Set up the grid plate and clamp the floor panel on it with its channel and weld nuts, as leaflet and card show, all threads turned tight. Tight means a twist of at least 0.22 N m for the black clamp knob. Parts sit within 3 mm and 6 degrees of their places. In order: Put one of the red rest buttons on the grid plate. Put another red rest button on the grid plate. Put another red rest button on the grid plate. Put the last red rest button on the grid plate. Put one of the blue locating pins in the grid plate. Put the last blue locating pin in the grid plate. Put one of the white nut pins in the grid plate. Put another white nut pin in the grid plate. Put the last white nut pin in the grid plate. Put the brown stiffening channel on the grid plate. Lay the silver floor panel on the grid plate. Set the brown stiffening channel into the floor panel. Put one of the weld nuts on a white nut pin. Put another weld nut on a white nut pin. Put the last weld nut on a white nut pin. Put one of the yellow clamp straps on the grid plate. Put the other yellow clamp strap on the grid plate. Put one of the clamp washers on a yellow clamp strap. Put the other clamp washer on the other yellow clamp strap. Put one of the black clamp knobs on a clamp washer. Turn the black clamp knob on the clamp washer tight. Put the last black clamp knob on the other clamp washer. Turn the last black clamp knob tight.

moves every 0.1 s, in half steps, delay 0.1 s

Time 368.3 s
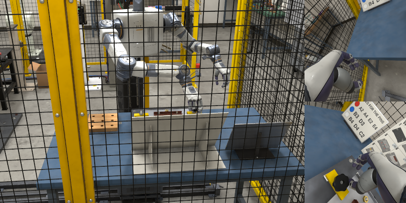C525 R558705667500600500556499417039t510524623i524578625m506578625r490540566l479539560e466640665 L609699747495600496435500576035t515478624i524428625m506428625r490460566l478461559e572661847

R554502539502468500500t503490501
R559502511502470500500t507496501
R551500483500470500500t509502501
R532500462500470500500t507508501
R509502449500470498500t503512500e485480485
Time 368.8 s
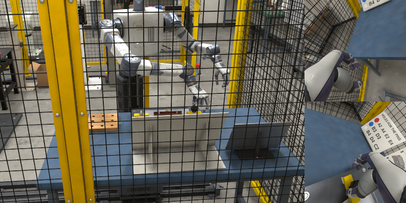C525 R570705672499600500577501436060t517503624i524578625m506578625r490540566l479539560e472638668 L610699748495600496435500576035t515478624i524428625m506428625r490460566l478461559e572661847

R480502453500470498500t497514500
R456504462498470500500t493511499
R445506491500470500500t486501500
R447506523500468500500t488492500
R465504552500468500500t492487501
